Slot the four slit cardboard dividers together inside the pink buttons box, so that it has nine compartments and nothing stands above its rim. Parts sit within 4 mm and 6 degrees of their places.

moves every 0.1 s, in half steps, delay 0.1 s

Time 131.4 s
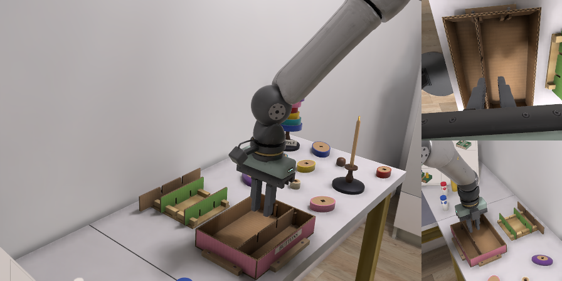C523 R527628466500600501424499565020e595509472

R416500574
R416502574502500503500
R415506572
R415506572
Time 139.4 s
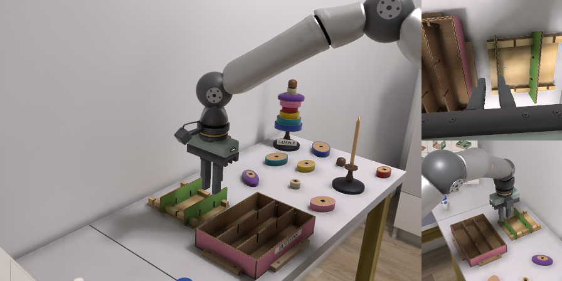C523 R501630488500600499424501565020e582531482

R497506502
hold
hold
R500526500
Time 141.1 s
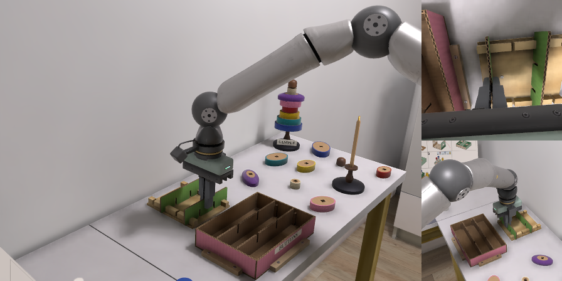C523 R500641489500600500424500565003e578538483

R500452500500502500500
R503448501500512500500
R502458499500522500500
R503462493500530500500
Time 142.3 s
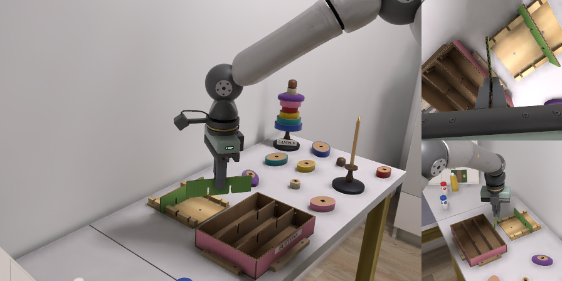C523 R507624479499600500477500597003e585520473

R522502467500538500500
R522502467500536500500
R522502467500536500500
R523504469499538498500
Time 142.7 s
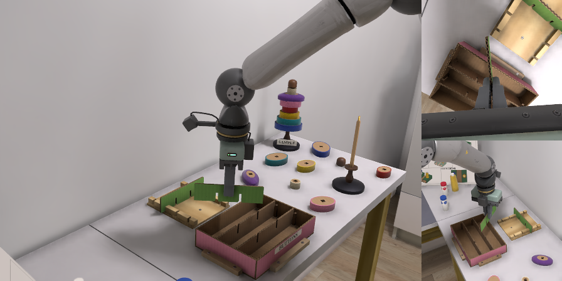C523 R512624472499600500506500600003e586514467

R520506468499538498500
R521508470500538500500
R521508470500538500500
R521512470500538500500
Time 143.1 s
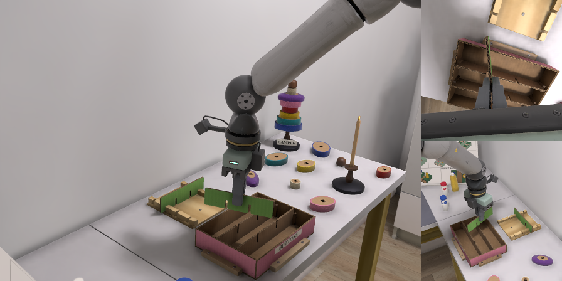C523 R517625464500600500539500592003e588510460

R520516471500538500500
R517518478500538500500e498498485
R510518486500534500500
R503514493500520500500
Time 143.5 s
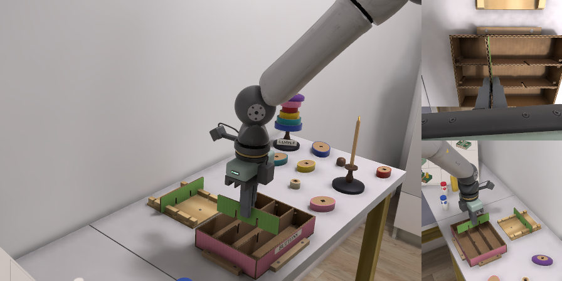C523 R521629460500600500561500580003e588509456

hold
R501500502500502500500
hold
hold
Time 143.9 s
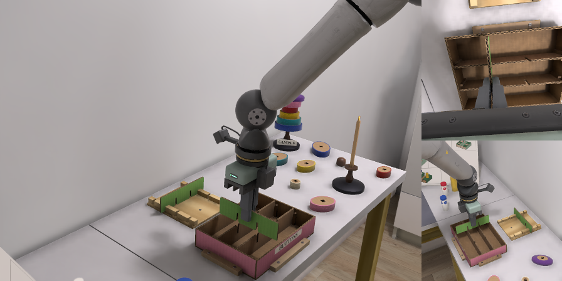C523 R521630459500600500566500575003e587509455

R500510500
R499518498
R499524498
R500526500
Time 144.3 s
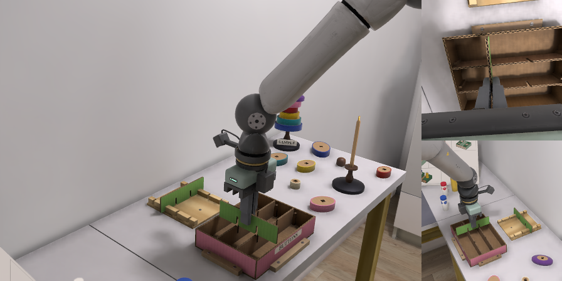C523 R521633459500600500566500576003e586510456

R500532500
R500538500
R500538500
R500532500
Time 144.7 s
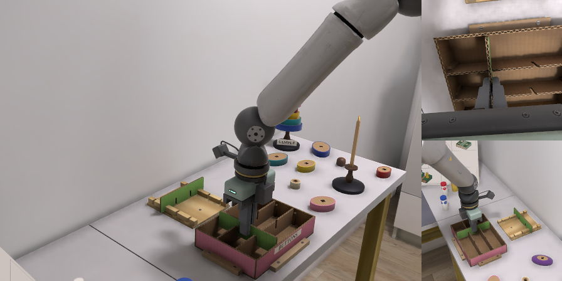C523 R521640459500600500565500576003e582515456

R501518502
R503508501
hold
hold
R503506501500500500517
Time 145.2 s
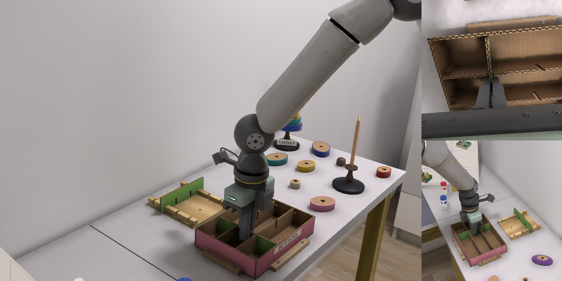C523 R521642459499600500565500576003e581516456

hold
hold
hold
hold
hold
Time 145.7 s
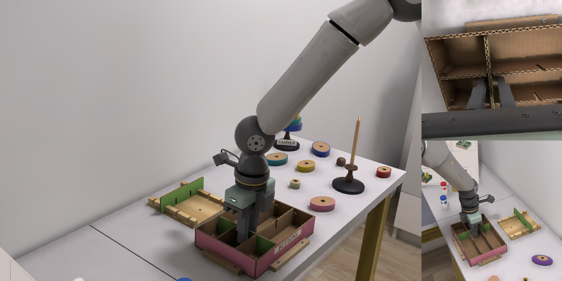C523 R521643459499600500565500576020e581516456

R498460501
R498426501500498500500
R494428506500484500500
R486454516499470498500
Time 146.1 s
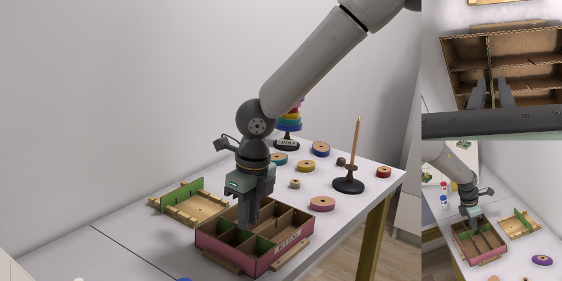C523 R521632460499600500564500577020e585511456

R478476528499464498500
R472486534500462500500
R468494536500462500500
R467498537500464500500
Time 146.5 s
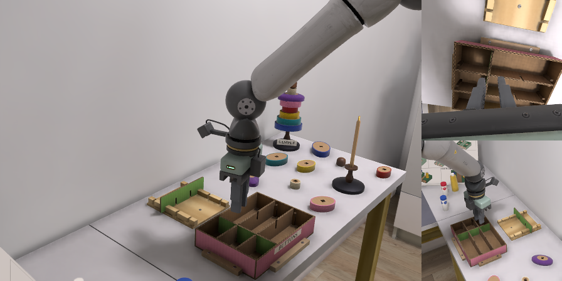C523 R515627466500600500540500592020e586511461

R466500540500464500500
R468500539500462500500
R469500538501462502500
R467502537501464502500
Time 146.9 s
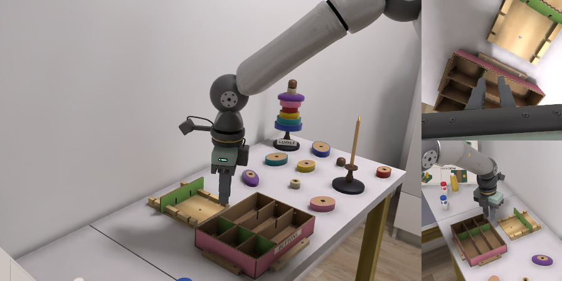C523 R508627474500600500512500599020e584517467

R467502537500464500500
R469504538500464500500
R469502538500464500500
R467502537500462500500
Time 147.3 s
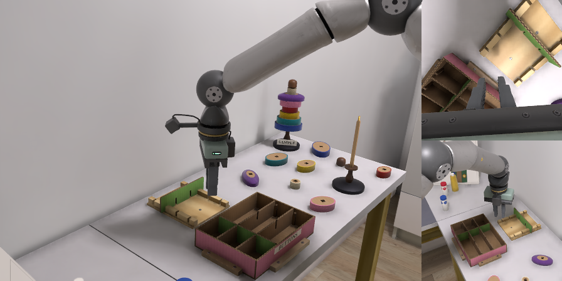C523 R501627483500600500484500599020e581525473

R467504537500462500500
R468506539501464502500
R468506539501464502500
R468506539500462500500
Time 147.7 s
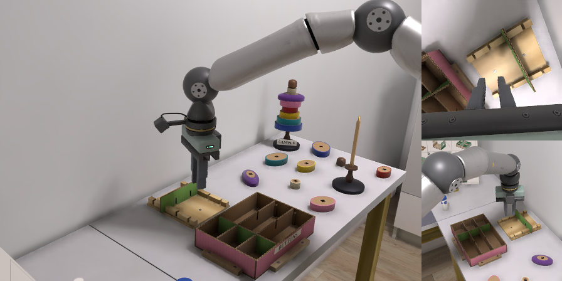C523 R493628492500600500454500589020e576537478

R468508536500464500500
R470512535500464500500
R474514530500462500500
R480516524501466502500
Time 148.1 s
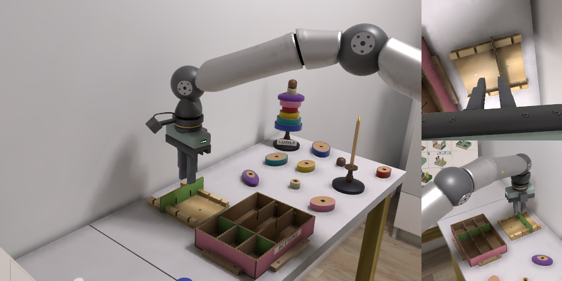C523 R487631500500600499430501572020e572549480

R490510514501480502500
hold
hold
hold
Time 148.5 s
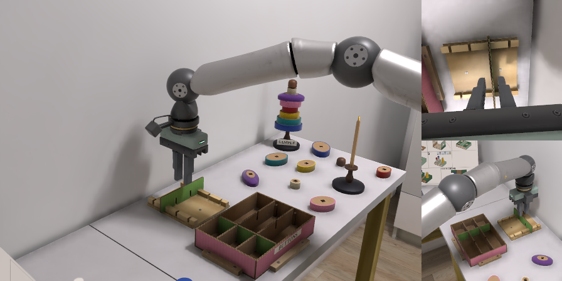C523 R485632502500600500424500565020e571552480

R500528500
R500552500
R500546500
R500524500
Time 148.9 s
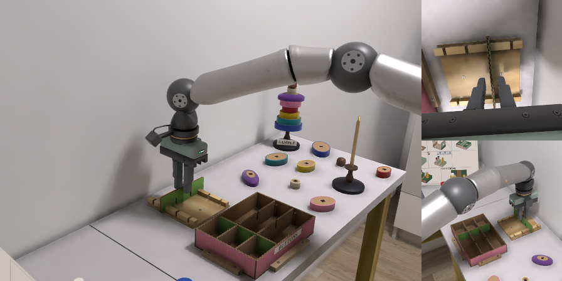C523 R485639502500600500424500565020e570555481

R500510500
hold
hold
R500500500500500500480
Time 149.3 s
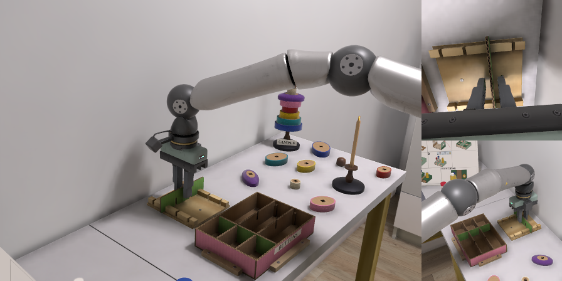C523 R485641502500600500424500565020e570557481

hold
hold
hold
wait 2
R500474500
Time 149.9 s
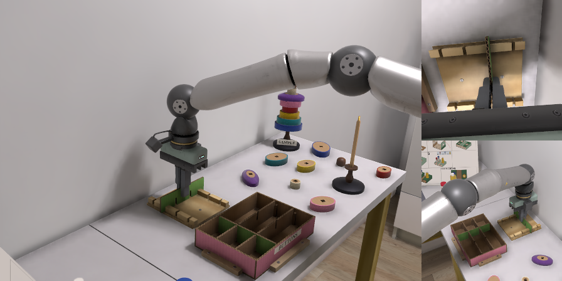C523 R485641502500600500424500565003e570557481

R500450500
R502440499500510500500
R507448496500522500500
R519456488500532500500
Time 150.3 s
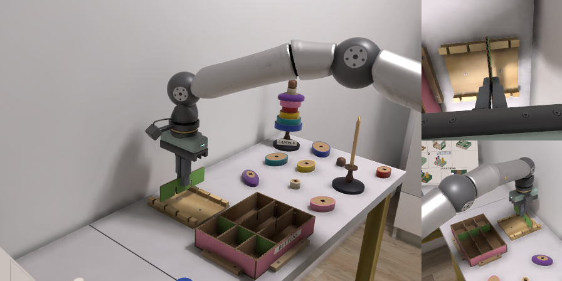C523 R485633502500600500426500568003e571552480

R531464481500536500500e526440507
R539476476499538498500
R544486472499538498500
R546492471500538500500
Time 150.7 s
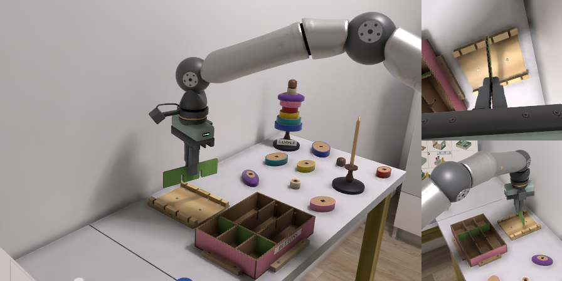C523 R491625498500600500447500585003e576539481

R547494470500538500500
R547496470500538500500
R546500471500538500500
R546500471499538498500
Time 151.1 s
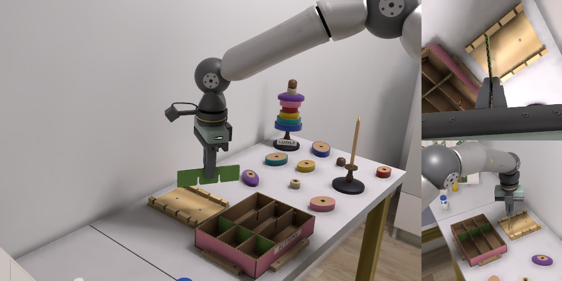C523 R502623491499600500474499596003e583526478

R547502470499538498500
R547504470500538500500
R546504471500538500500
R546504471500536500500
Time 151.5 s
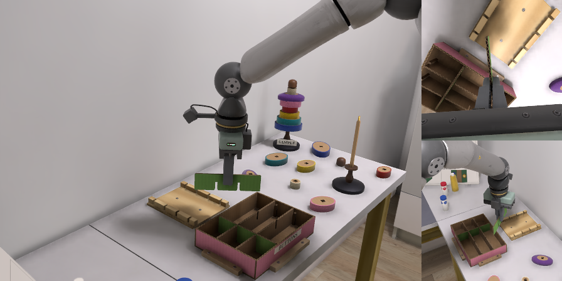C523 R514624484500600500507500600003e589515472

R546506471500536500500
R546506471499538498500
R546508471499538498500
R546512471500538500500
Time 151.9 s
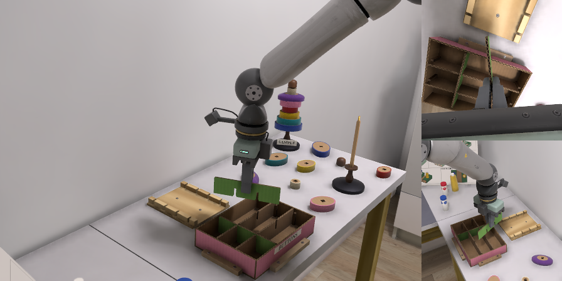C523 R524625478500600500535500594003e593508467

R542516473500538500500
R531518481500538500500
R517518489500534500500
R507512496500522500500
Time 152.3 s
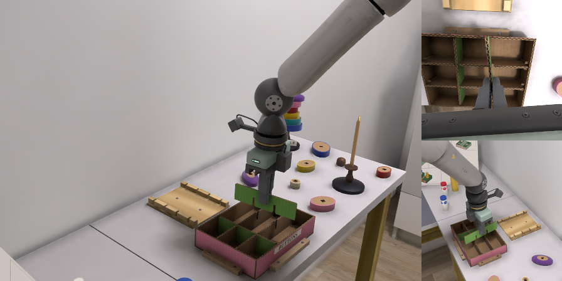C523 R532629473500600501561500580003e594505462

hold
hold
hold
R500508500
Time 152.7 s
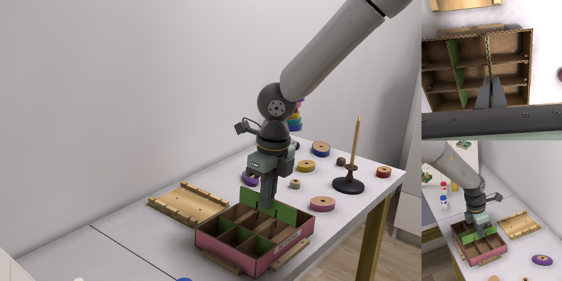C523 R532630472500600500566500575003e593506462

R502518499
R502526499
R500528500
R500532500
